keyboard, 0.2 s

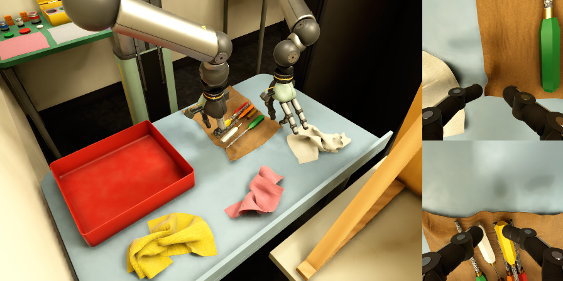R -6 634 697, -3 99 14, -64 -13 76, 20, tips 0 -19 145, 23 102 129, 0 18 147, -23 100 131. L 221 662 772, 0 99 -13, -57 11 81, 21, tips 0 20 145, 23 -102 129, 0 -19 147, -23 -102 129. Base. Camera 714, -1 70 71, 100 2 0

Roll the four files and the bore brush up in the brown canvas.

R> d25 f8 s33 i2 q1 z2 thumb 0 -1 0 middle 0 1 0 L> z3 middle 0 -3 0
